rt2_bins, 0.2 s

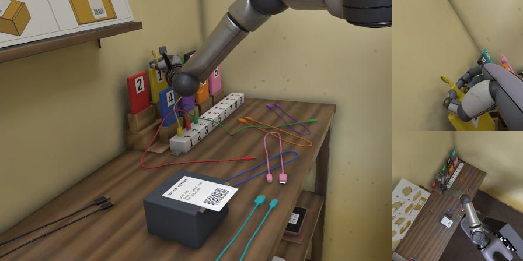R 12 -812 216, 26 -97 -2, -95 -26 14, 1, tips 19 30 90, 15 49 91, 5 37 57, -8 34 50. Base. Camera 599 66 419, -59 -71 -38, -75 66 -8

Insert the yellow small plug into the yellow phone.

0 125 135 129 128 128 128 220 126 123 129 127 132 129 128 128 129 128 128 130 128 128 128
